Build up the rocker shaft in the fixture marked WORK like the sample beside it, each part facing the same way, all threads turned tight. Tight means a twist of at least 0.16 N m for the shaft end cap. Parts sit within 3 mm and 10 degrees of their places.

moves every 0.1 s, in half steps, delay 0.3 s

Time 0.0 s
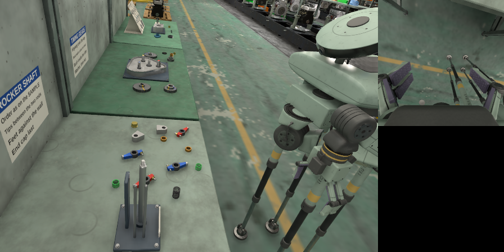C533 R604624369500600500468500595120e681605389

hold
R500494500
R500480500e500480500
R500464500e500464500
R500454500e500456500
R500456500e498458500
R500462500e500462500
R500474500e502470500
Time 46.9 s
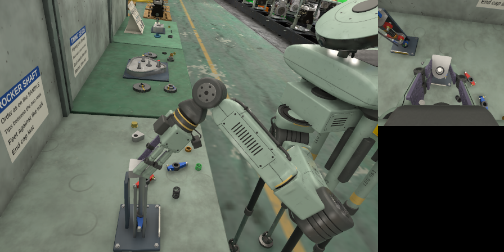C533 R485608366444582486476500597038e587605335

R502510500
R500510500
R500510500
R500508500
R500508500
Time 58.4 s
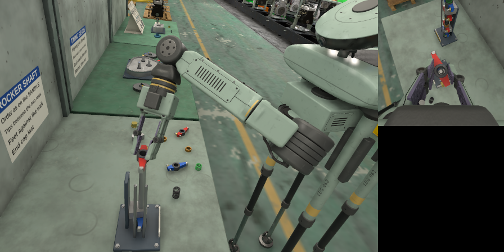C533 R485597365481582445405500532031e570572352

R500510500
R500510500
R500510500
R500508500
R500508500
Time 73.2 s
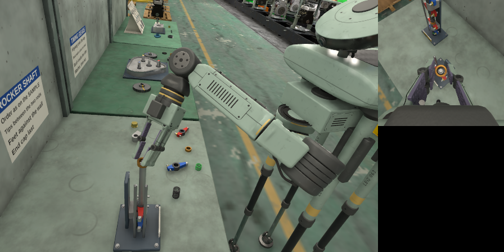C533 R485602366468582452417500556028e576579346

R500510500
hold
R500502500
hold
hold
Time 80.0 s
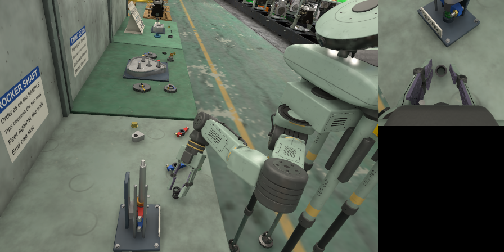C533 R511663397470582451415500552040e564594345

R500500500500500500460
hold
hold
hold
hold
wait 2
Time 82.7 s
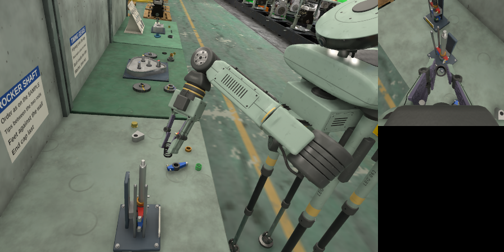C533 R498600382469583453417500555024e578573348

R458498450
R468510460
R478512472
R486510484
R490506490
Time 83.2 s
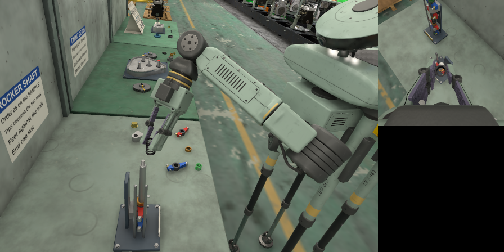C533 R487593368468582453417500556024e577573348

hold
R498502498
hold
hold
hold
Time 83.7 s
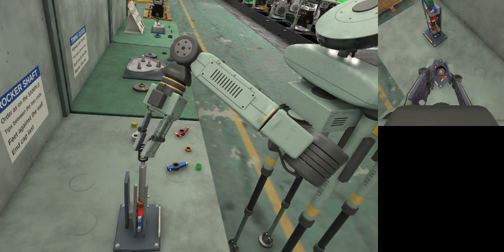C533 R485594365468582453417500556024e576575348

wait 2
R500502500
R500506500
R500510500
R500512500
R500512500
R500510500
R500510500
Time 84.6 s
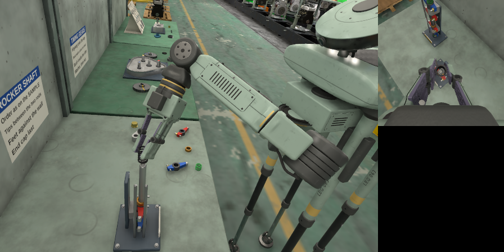C533 R485596366468582453417500556024e576576347

R500510500
R500510500
R500510500
R500508500
R500508500
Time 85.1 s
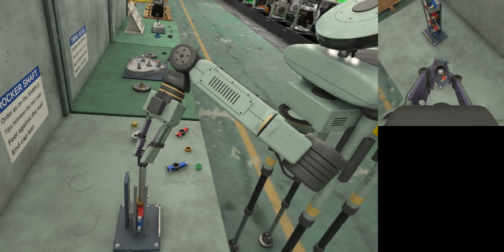C533 R485599365468582453417500556024e576577346

R502510500e504498500
R500510500
R500506502
hold
R500500500
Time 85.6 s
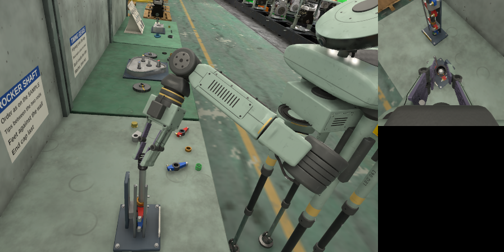C533 R485602365468582453417500556024e577578346

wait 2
R500510500
R500522500
R500536500
R500546500
R500558500e504522490
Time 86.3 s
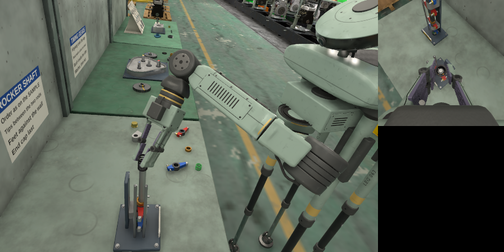C533 R485604366468582453417500556024e577579345

R500564500
R500564500
R500564500
R500556500e502520492
R502546500e502516494
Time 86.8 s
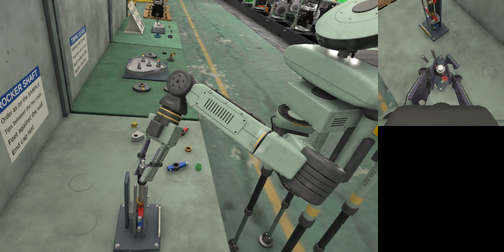C533 R485618366468582453417500556024e577586342

R502532500
R500522500
R500512500
R500506502
R500502500
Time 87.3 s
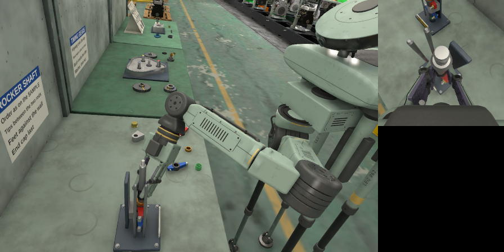C533 R485631365468582453417500556024e577591341

hold
R500500500
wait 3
R500500500500500500518
hold
hold
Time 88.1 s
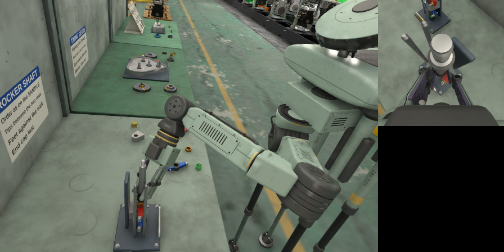C533 R485633366468582453417500556024e577592341

hold
hold
hold
hold
hold
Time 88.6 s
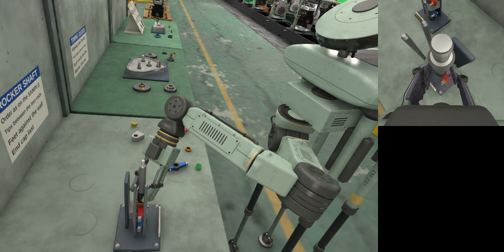C533 R485633366468582453417500556043e577592341

R504488506
R510474514
R522464532
R532462548e498472510
R539468566500504498500e492468514
R541482580500506498500e484476514
R537502588502508498500e474484516
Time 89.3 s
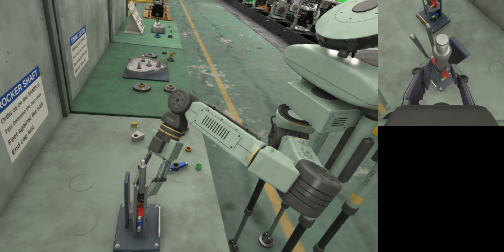C533 R489627371467582453417499556043e577588342

R533520592502512498500
R531528590502514498500
R529530592502514498500
R529532594502516498500e448492530
R531532594500516498500
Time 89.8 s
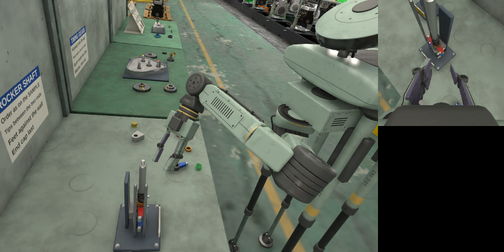C533 R499626394464582456422500563043e569584346

R531530592500514500500
R529528590502514500500
R529530590502514498500
R529530592502516498500e435486565
R529530594500516500500
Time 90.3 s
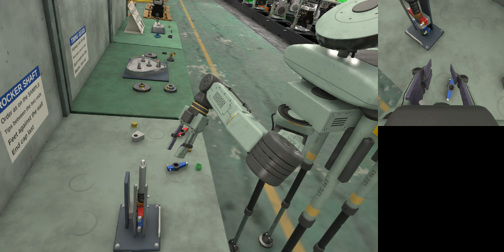C533 R507634419459582461432500573043e553581357

R531530594500516500500
R529534590502514500500
R527536584502514500500
R523536572500514500500
R518534554500510500500
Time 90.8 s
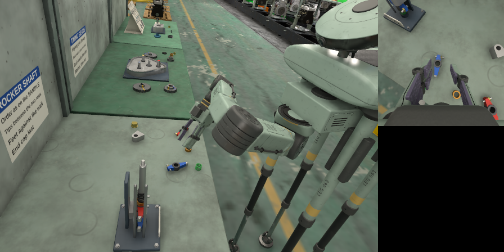C533 R516643445454582467443501582043e534578378

R514528538500508500500
R508522526
R506516516502504500500e494500520
R504510510e498498510
R502504504
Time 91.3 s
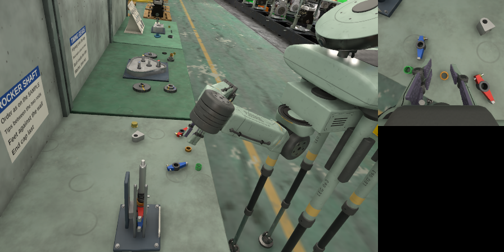C533 R521652461450582471451501587043e525580395

R500502502
hold
hold
hold
hold
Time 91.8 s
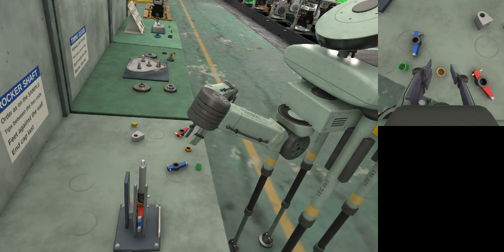C533 R522654463450582473452500588043e524580397

hold
R500508500
R500518500
R500528500
R500536500
R500536502
R500530502
R500520500
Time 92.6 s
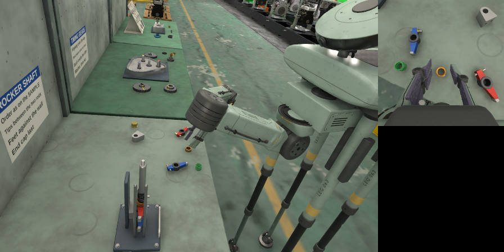C533 R522659463450582473452500588043e522583398

R500514500
R500508500
hold
hold
R500500500498500500460
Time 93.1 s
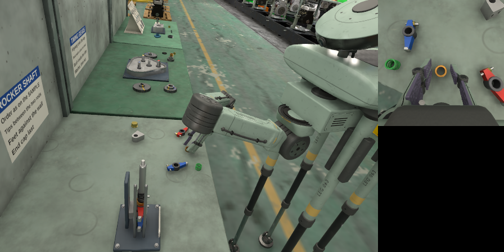C533 R521665463450582473452500588043e521586400

R500500500498500500460
R500500500500500500460
R500500500502500500461
hold
hold
hold
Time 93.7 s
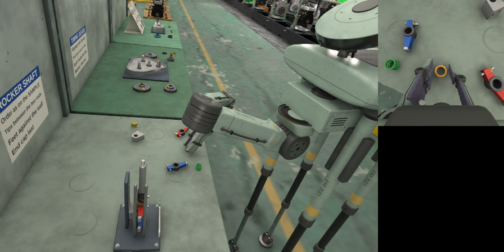C533 R521665463450582472452500588028e521587400

hold
hold
hold
R500486498
R498470496e512478488
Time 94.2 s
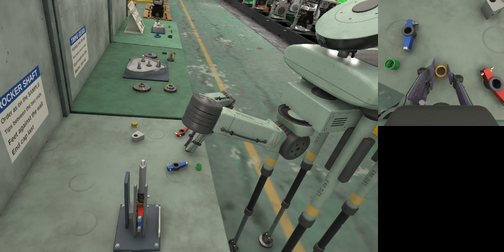C533 R521665463450582473452500588028e521587400

R496450486500498500500e522468474
R490438474500496500500e530468458
R482434456500494500500e541472434
R477436440500490500500e549476420
R475440430500490500500
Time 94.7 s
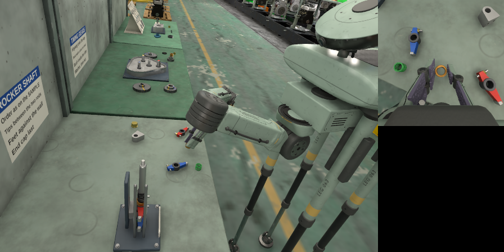C533 R520655460450582472451500587028e525581393

R473442426498488500500
R473446426498488500500
R471444426500488500500
R473444426500488500500
R473444428498488500500
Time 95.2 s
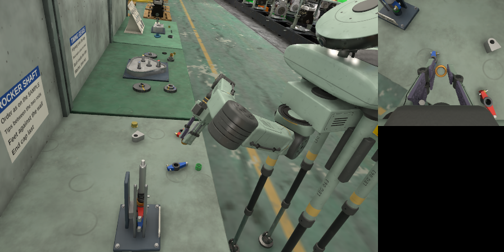C533 R513638441454583468443500582028e540577371

R473444428498488500500
R473442426500488500500e556496460
R473442426500488500500
R473442426498488502500
R471444426498490502500
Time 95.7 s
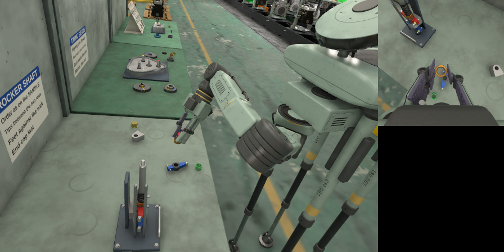C533 R506622420458583464434500575028e556578356

R471444426498490502500
R473444428498488500500
R473444428498488500500e530486494
R473446426498488502500
R471448422498488502500
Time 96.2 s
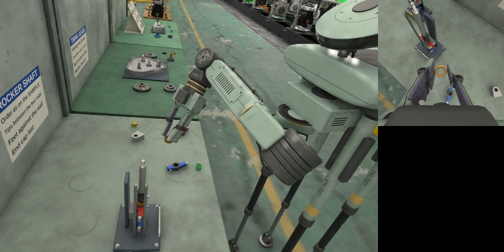C533 R498606400462583459426500568028e567578350

R469460418498488502500
R469476418498488502500
R473492426498492502500e516502492
R479504442498496502500
R484508458498496502500
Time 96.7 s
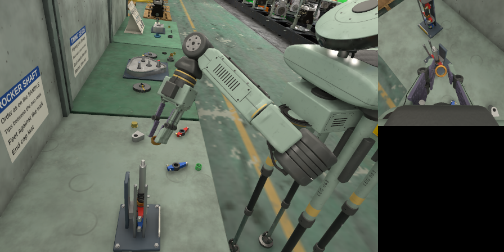C533 R490594377467583454419500559028e572576349

R488510470
R492508480
R494506488
hold
hold
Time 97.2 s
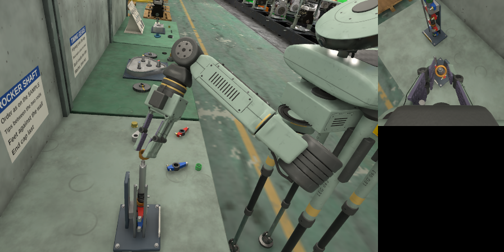C533 R486596366468582453418500557028e574578347

R500500500
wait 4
R500502500
R500506500
R500510500
R500512500
R500510500
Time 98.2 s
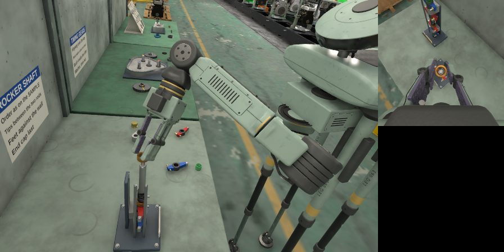C533 R485597365468582453418500557028e574579346

R502510500
R502510500
R500510500
R500510500
R500510500
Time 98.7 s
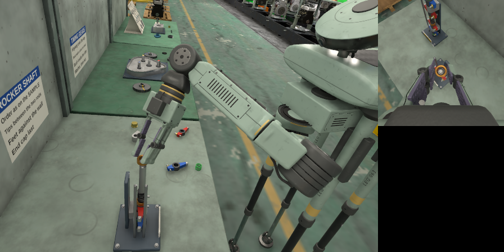C533 R485600365467582453418500557028e575581345

R500510498
R500510500
R500510500
R500508500
R500506500e506498498
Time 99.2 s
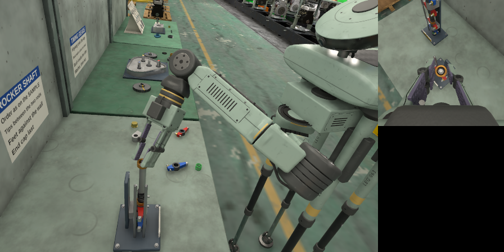C533 R485603365468582453418500557028e575582345

hold
hold
R500500500
hold
R500504500
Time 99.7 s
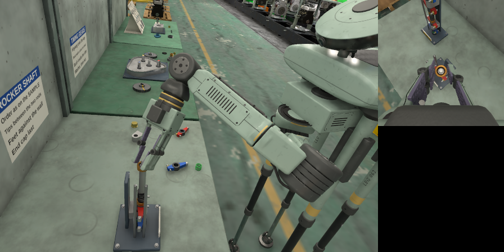C533 R485604365468582453418500557028e575582345

R500514500
R500526500
R500538500
R500548500
R500556500e504524490
R500554500e506522490
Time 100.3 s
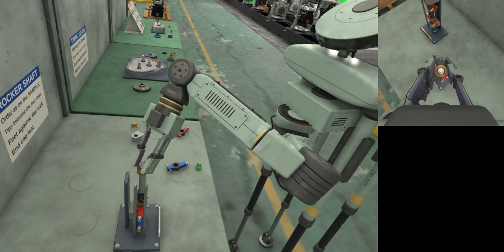C533 R485610365468582453418500557028e575585343

R500548500e502522492
R500534500e502516494
R500526500
R500516500
R500508500
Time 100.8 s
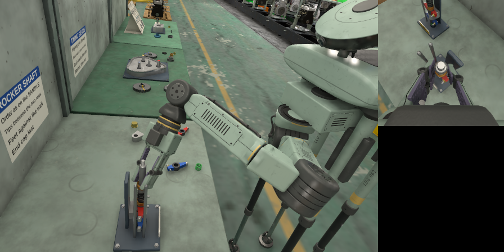C533 R485623365468582453418500557028e576591341

R500504500
hold
hold
hold
R500500500500500500518
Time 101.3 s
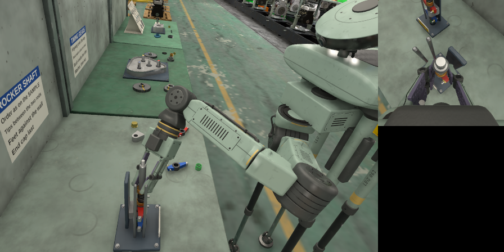C533 R485626365468582453418500557028e576592341

hold
hold
hold
hold
hold
hold
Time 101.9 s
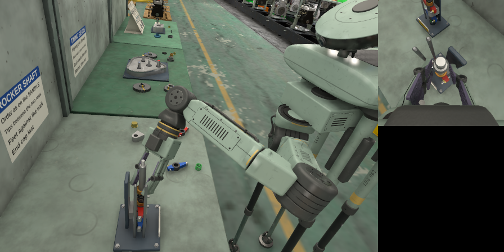C533 R485626365468582453418500557045e576592341

hold
R504486506
R510472516e510464508
R522464532e516442514
R534462550e510450514
R537470572502500498500e492468514
R535484586506500496500e474478518
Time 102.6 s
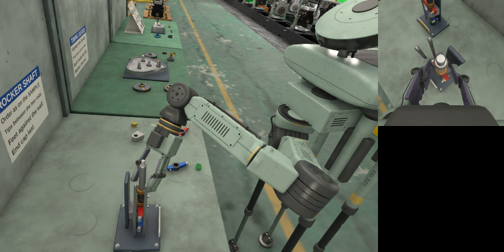C533 R487622368468582453418500557046e577586343

R529504596510500494500e458486522
R521522600512500492500e446494526
R517532598512498490500e440498527
R515534598512498490500e438500531
R515532600514500492500e438502533
